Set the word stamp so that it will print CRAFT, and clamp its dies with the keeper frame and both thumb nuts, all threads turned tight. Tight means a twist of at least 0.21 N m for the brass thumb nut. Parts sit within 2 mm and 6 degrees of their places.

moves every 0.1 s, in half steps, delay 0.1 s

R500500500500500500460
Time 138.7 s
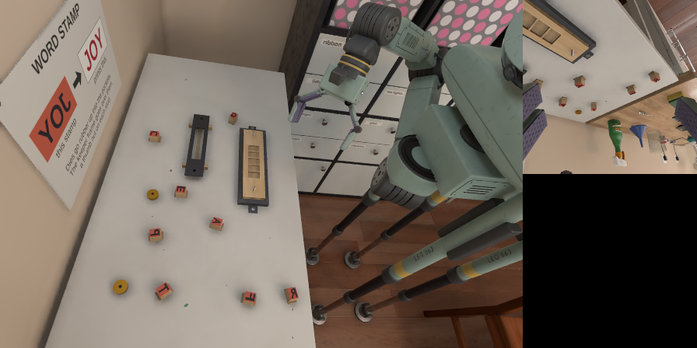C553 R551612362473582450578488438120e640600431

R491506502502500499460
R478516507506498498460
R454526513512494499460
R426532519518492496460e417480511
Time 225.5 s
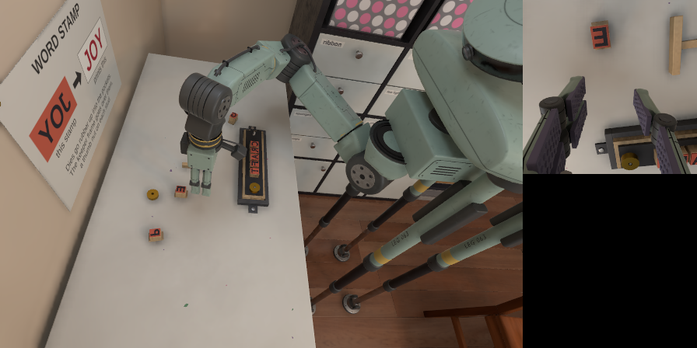C553 R488646347501600500503500600048e535606420

R395506488501408504500e457498445
R406512490501416504500e455516446
R428526493500434503500e465526461
R456534496500460503500e480524480
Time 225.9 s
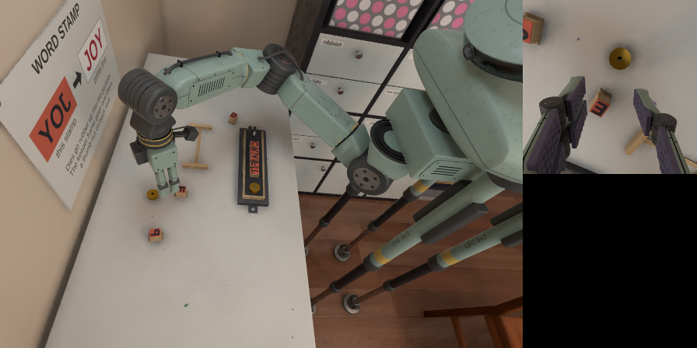C553 R463648344501600500435501576048e523609406

R479524499501480504500e492512493
hold
hold
hold
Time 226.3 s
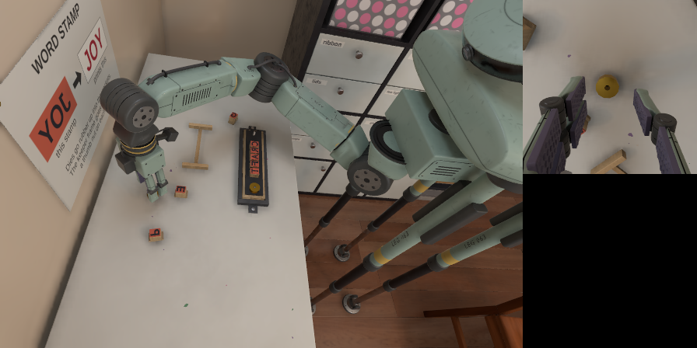C553 R459652344500600500425500566048e522611406

R502514499
R505526496500500500494
R504532499
R502528499500500500489
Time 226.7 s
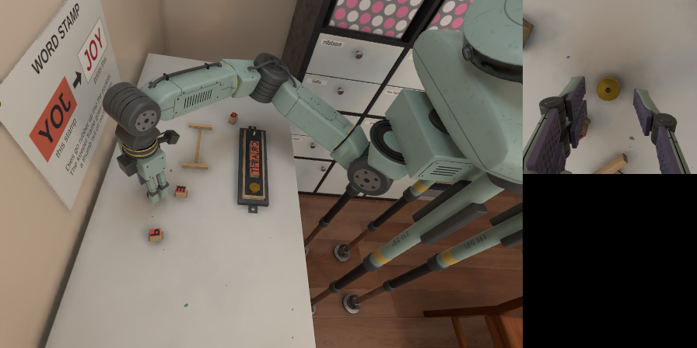C553 R460656343500600500425500566045e522613407

R500522500
R500514500
hold
hold
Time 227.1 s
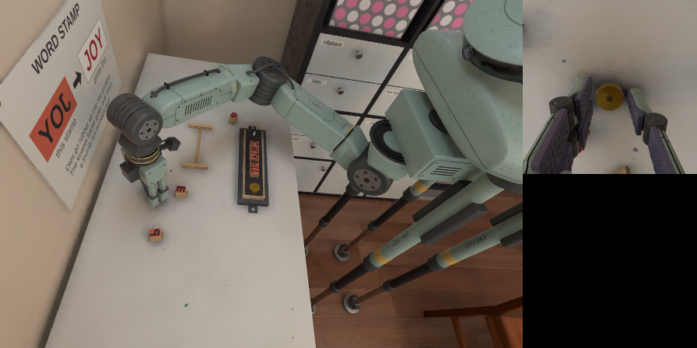C553 R460660343500600500425500566036e522615407

R500500500500500500478
hold
hold
hold
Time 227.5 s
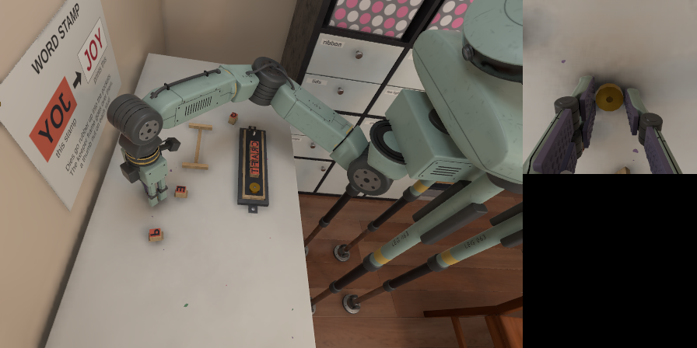C553 R460660343500600500425500566026e522615407

hold
hold
hold
hold
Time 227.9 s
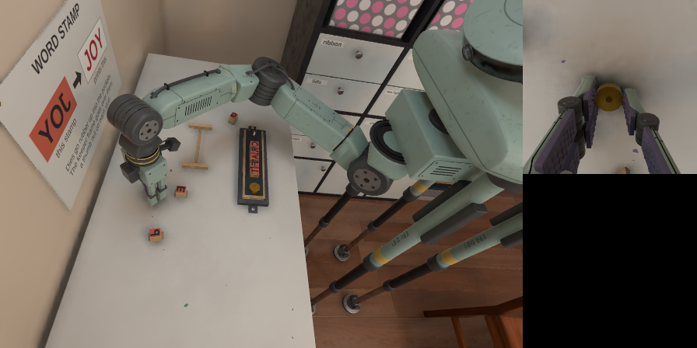C553 R460660343500600500425500566025e522615407

hold
hold
R500470500
R503444500500498500500e505466494
